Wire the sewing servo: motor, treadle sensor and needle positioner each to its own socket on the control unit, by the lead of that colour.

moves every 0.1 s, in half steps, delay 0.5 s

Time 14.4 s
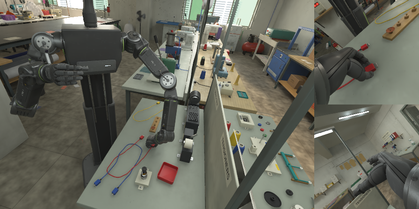C533 R446552372598498521520467408081t513490603i518589604m503590605r489590602l476588586e355618408 L510697432510598517588500452017t513476604i518447606m503447605r490452602l477450592e524595453

Li499513495
L502498501
L503476505499502498500
L505452512497506495500
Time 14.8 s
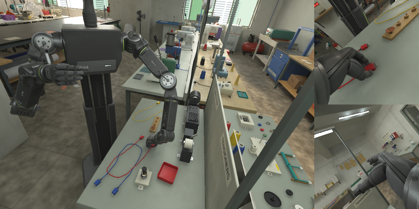C533 R446552372598498521520467408081t513490603i518589604m503590605r489590602l476588586e355618408 L510697432510598517588500452014t513473604i518447606m503446605r490452602l477451592e524595453

L511426534491516489500t501485495i500510497m501504499r500501500e570426540
L520414560485528481500e582416568
L527420585480540475500t501483495i500511497m501505499e580420589
L531432599481548471500t502481493i500513496m500506498r501503499l500501500e566442606
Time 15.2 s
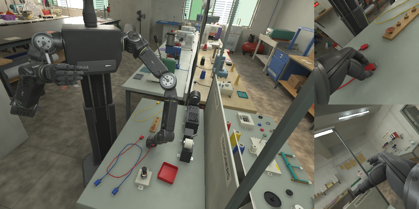C533 R446552372598498521520467408081t513490603i518589604m503590605r489590602l476588586e355618408 L511697432510598518587500452014t513474604i517448605m503447605r489453602l477452592e524595452

L534448608486554471500t502479492i500514495e549462602
L539460612492556470500m500507498e536470594
L544470618502556473500e525482589
L547478623511558476500e518488580
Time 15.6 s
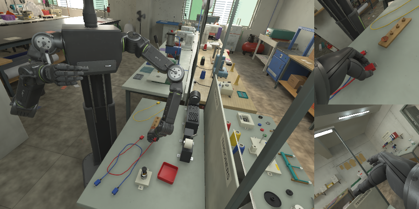C533 R446552371598498522520467408081t513490603i518589604m503590605r489590602l476588586e355618408 L513687437518598512582491443014t513474604i517447606m503447605r489453602l477452592e533586457

L549486630520558483500e511490566
L552494633526558489500e508490557
L555504631528558498500e505494554
L555512631530558505500e501500565
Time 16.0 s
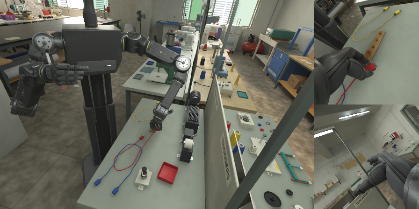C533 R446552372598498522520467408081t513490603i518589604m503590605r489590602l476588586e355618408 L520678454534594497560475424013t513474604i518448606m503447605r490454602l477453592e542577474

L555522629530558513500e498504570
L558530628528558519500e494504582
L564536621523556521500e492502583
L572538609516552524500e489500578
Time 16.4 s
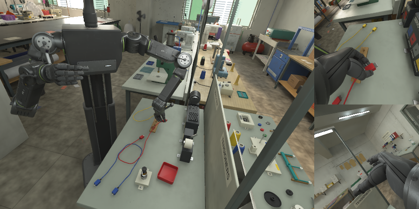C533 R446552372598498522520467408081t513490603i518589604m503590605r489590602l476588586e355618408 L528676473541591493531479407013t513474604i518448606m503447606r490454602l477453592e545575486

L574532581511540520500e490498560
L568524552506528514500
L549514525504516507500
hold
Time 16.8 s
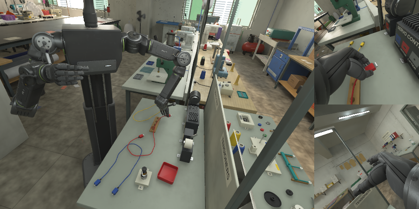C533 R446552372598498522520467408081t513490603i518589604m503590605r489590602l476588586e355618408 L537680493532595496501495400013t514474604i518448606m503448606r490454602l477453592e545575497

Lt501481494i499513496r500502499l500501500
Lt501484495i499511497m500505498
hold
Li499512496
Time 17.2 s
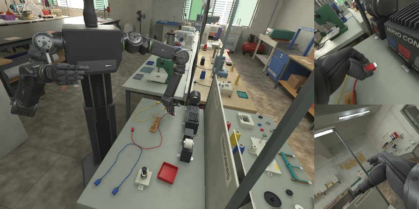C533 R446552372598498522520467408081t513490603i518589604m503590605r489590602l476588586e355618408 L548686505521598496481500402013t514474604i518448606m503448606r490454602l477453592e543575507

Lr500501500
hold
hold
L496500499
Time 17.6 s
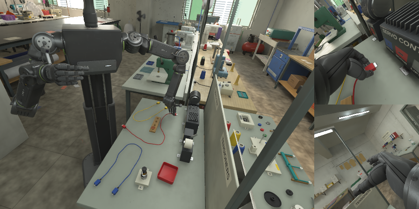C533 R446552372598498521520467408081t513490603i518589604m503590605r489590602l476588586e355618408 L550686506520598496478500402014t514474605i518448606m503448606r490454602l477453592e543575507

hold
hold
hold
L519498493502504501500
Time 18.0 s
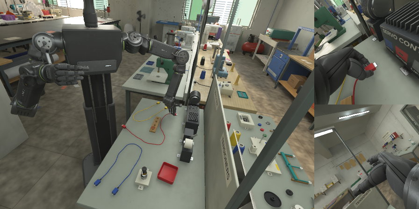C533 R446552372598498521520467408081t513490603i518589604m503590605r489590602l476588586e356618408 L550686506520598496478500402014t514474605i517448606m503448605r490454602l477454592e543575507

L539496482506510500500
L557496475508512500500
L562496473508512500500
L559498478
L547498483502506499500
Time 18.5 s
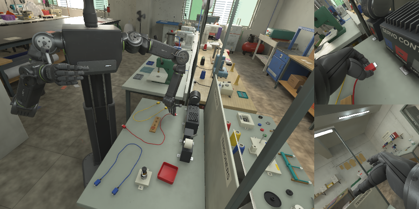C533 R446552372598498521520467408081t513490603i518589604m503590605r489590602l476588586e356618408 L550687506520598496478500402014t514474605i517448606m503448605r490454602l477454592e543575507

L534498489
L525498493
L518498497
L511498497
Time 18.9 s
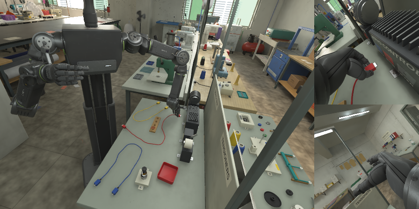C533 R446552372598498521520467408081t513490603i518589604m503590605r489590602l476588586e356618408 L559686502519598499473504404014t514474605i517448606m503448605r490454602l477454592e543576505

L509498498
L507498498
L507498498
L507498498m501505498r500502499
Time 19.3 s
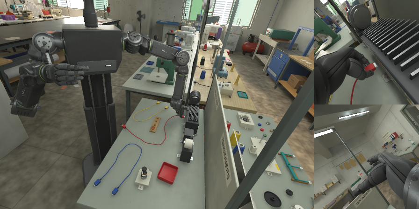C533 R446552372598498521520467408081t513490603i518589604m503590605r489590602l476588586e355618408 L565686500520598499471505404014t514474605i517448606m503448605r490454602l477454592e544576504

L505498497t501482494
Lt501480493i500513496m501506498
Lt502478492i500514495m500507498
Lt502477492i500515495
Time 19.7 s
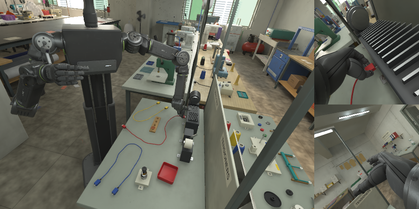C533 R446552372598498521520467408081t513490603i518589604m503590605r489590602l476588586e355618408 L566686500520598499471505404014t513474605i517448606m503448605r490454602l477454592e544576504

Lm500507497
Ll500501500
Lt503472488i500519493m501509496r501503499
Lt506458474i499527487m501514494r501505498
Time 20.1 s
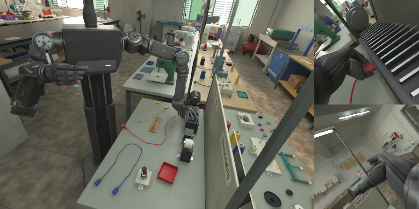C533 R446552372598498522520467408081t513490603i518589604m503590605r489590602l476588586e356618408 L567686500520598499471505404014t513474605i517448606m503448605r489455602l477454592e544576503

L504500499t509450461i498533481m501517491r501507497
L506500495i497533481
L507498496t509450460i498534480m503518491l500501500
L512498495i499535480
L516500494l500501500
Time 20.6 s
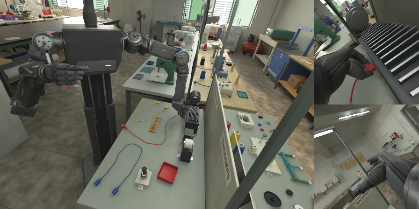C533 R446552372598498522520467408081t513490603i518589604m503590605r489590602l476588586e356618408 L567686500520598499471505404013t513474605i518448606m503448606r490455602l477454592e544576503

L519500491
L520500487
L523500486
L523502486
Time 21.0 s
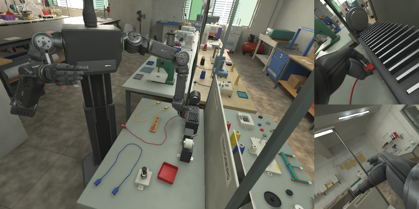C533 R446552371598498521520467408081t513490603i518589604m503590605r489590602l476588586e356618408 L567686499520598499471505404011t514473604i517448606m501449605r490457601l477455592e544577503

L521500485
hold
hold
hold
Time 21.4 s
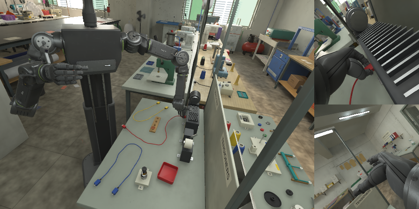C533 R445552372598498522520467408081t513490603i518589604m503590605r489590602l476588586e356618407 L568686499520598499471505404012t514473604i517448606m507448606r490456601l477456592e544577503

L517500486t510452463i499534481l500501500
L511500491t508456472i499531485m497517493r501506498
L506500495t507461478i499527488m497515494r501505498
L500500500t506464481i499526489m497514494r501505498
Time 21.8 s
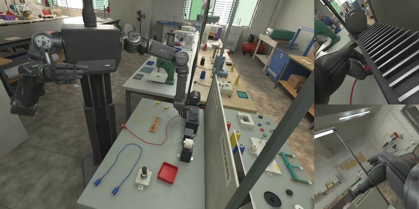C533 R445552373598498522520467408081t513490603i518589604m503590605r489590602l476588586e356618407 L569686499519598500471505404012t512472604i517448606m507448606r489455602l477456592e544577502

L495500503t506466484i499525490m499514494r501505498
L491500503t505468486i499524491m500513495r501504498
L489500503t505469486i498523491
L489500503t504469486i499522491l500501500
Lt504470487i499522492m500512495r500503499
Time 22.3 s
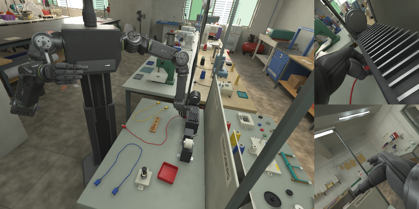C533 R445552372598498521520467408081t513490603i518589604m503590605r489590602l476588586e356618408 L569686499520598500471505404012t511472604i517447607m505447607r489454602l477457592e544577502

hold
Lt503471487i502521492
Lt502471488
hold
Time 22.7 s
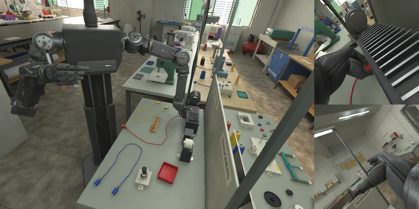C533 R446552372598498521520467408081t513490603i518589604m503590605r489590602l476588586e356618407 L568686499520598499471505404013t513473605i519447607m504448607r490455602l477457592e544576503

Lt502471488m501510495
Lt501479492i503514495m500505497r500496500l499495501
L493498502t499496498i503502498m500496499r500492500l499489501
L493496502t498507499i502492499m500490499r500483501l499483500
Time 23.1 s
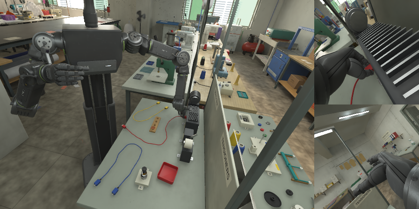C533 R446552372598498521520467408081t513490603i518589604m503590605r489590602l476588586e355618408 L568686499520598499471505404012t514474605i515448607m503449607r490456602l477458592e544576503

Lt498509499i501491498m500490499l501485499
Lt498510500i502491499r500490500
L495492503t499505500i502496500l501495499
L484478506t500501500i501499500
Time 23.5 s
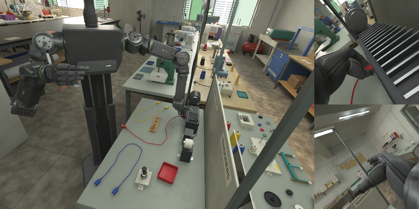C533 R446552372598498521520467408081t513490603i518589604m503590605r489590602l476588586e355618408 L568686499520598499471505405013t514474605i515448607m503449606r490455601l476455592e544576504

L465460506501494498500
L437446502500478494500l500499500
L413442497498460491500
L402448487497446489500
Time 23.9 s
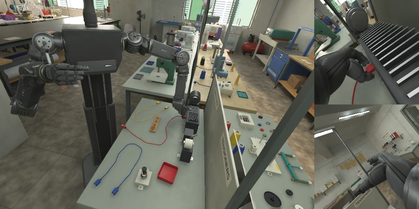C533 R446552372598498522520467408081t513490603i518589604m503590605r489590602l476588586e355618408 L567686499520598499471505404032t512483604i517438605m503438605r490439602l477438592e544576504

L399460480496438486500
L401470475496434486500
L404478471496432486500
L407482470495432488500
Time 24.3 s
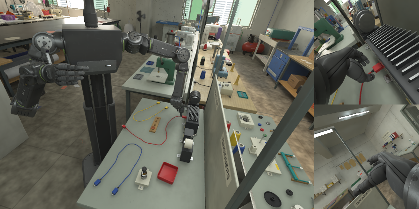C533 R446552372598498522520467408081t513490603i518589604m503590605r489590602l476588586e355618408 L562680500522598500477505403032t512483604i518438605m503438605r490438602l477436591e544573507

L409486470493432489500
L409488470493432489500
L409490469492430491500
L410492467494430492500
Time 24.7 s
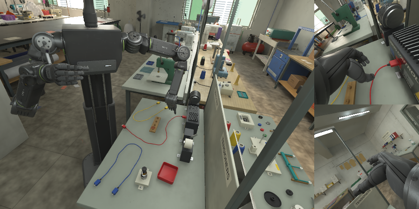C533 R446552372598498521520467408081t513490603i518589604m503590605r489590602l476588586e355618408 L547674497528596506509503400032t512483604i518438605m503438605r490438602l477436592e544571508

L410492467493432494500e501508484
L410494467493432494500e501506484
L410496467493432496500
L410500467493432496500
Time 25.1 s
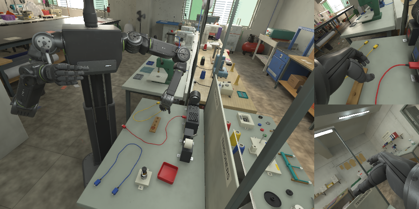C533 R446552372598498521520467408081t513490603i518589604m503590605r489590602l476588586e356618408 L533672492531594513544498410032t512483604i518438605m503438605r490438602l477436592e544573506

L410502467492432498500
L408504466492432498500
L410506467492430500500
L410508467492430500500
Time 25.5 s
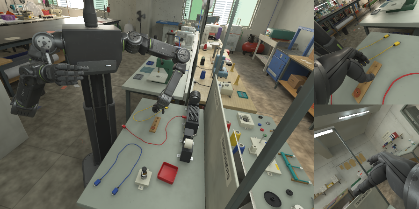C533 R446552372598498521520467408081t513490603i518589604m503590605r489590602l476588586e356618408 L519671487529594520573492432032t512483604i518438605m503438605r490438602l477436592e544574504

L410510467491430502500
L410514467489432501500
L411516469489432503500
L411520471489432503500
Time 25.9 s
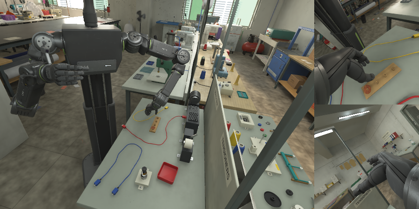C533 R446552372598498521520467408081t513490603i518589604m503590605r489590602l476588586e355618408 L506671482523594526592488462032t512483604i518438605m503438605r490438602l477436592e544575503

L411522471488430505500
L412524472488430507500
L412526474487430509500
L411528475486432511500
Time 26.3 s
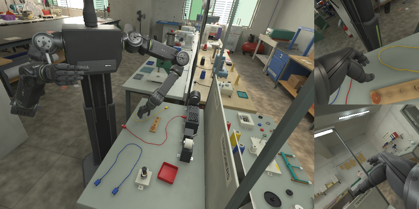C533 R446552372598498521520467408081t513490603i518589604m503590605r489590602l476588586e355618408 L492673477513595528599487498032t512483604i518438605m503438605r490438602l477436592e543578503

L413528476486434512500e455568551
L423524479488442513500e442572575
L439522486490452512500e434564589
L462516493494468507500e447544572
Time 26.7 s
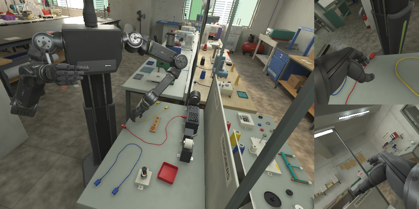C533 R446552372598498522520467408081t513490603i518589604m503590605r489590602l476588586e355618408 L478677472502597525593489535032t512483604i518438605m503438605r490438602l477436592e542582503

hold
hold
hold
hold
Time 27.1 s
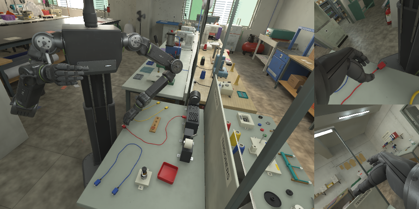C533 R446552372598498522520467408081t513490603i518589604m503590605r489590602l476588586e355618408 L465681468489598518577497564032t512483604i518438605m503438605r490438602l477436592e536592509

hold
hold
hold
L499498502
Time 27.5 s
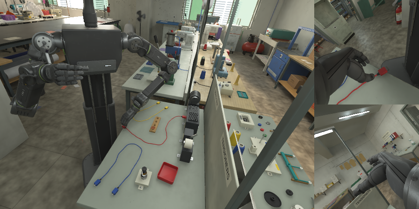C533 R446552372598498522520467408081t513490603i518589604m503590605r489590602l476588586e355618407 L462683467485598515570500572032t512483604i518438605m503438605r490438602l477436592e530597518

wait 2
L495518509500498500500
L489538516e475522515
L485556523e460534521
L480564525t500497500i500502500m500502500r500502500l500503500e453540525
L480562523t500495500i500504500m500505500r500504500l500505500e453538524
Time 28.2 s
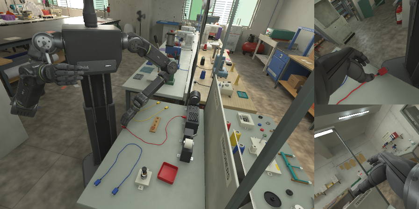C533 R446552372598498521520467408081t513490603i518589604m503590605r489590602l476588586e356618407 L462683467485598514569500572032t512483604i518438605m503438605r490438602l477436592e529597518

L481554521498498499500r500504500l500505500e459534519
L487536515t500496500i500504500m500505500r500504500l500505500e471522512
L493520508t500496500i500504500m500505500r500504500l500505500e483512507
Lt500496500i500504500m500505500r500504500l500505500
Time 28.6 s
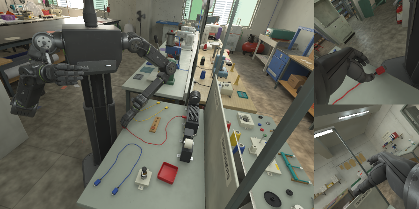C533 R446552372598498521520467408081t513490603i518589604m503590605r489590602l476588586e355618408 L461687469485598514569500572032t512483604i518438605m503438605r490438602l477436592e526600520

Lt500496500i500504500m500505500r500504500l500505500
Lt500501500i500504500m501500500r500504500l500505500
Lt500499500i500499500m500501500r500505500l500503500
Lt501491498i500503499m500502499
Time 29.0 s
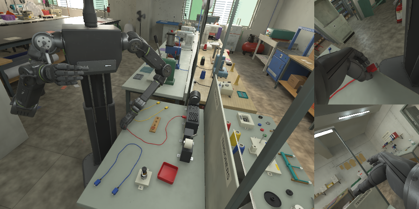C533 R446552372598498522520467408081t513490603i518589604m503590605r489590602l476588586e355618407 L458696472485598514569500573023t513478604i518442605m503443605r490442602l477442592e520605523

Lt502482495i499506498m500505499
Lt502479492i499510497m500506498
hold
Li500512496m500508497r500502500l500501500
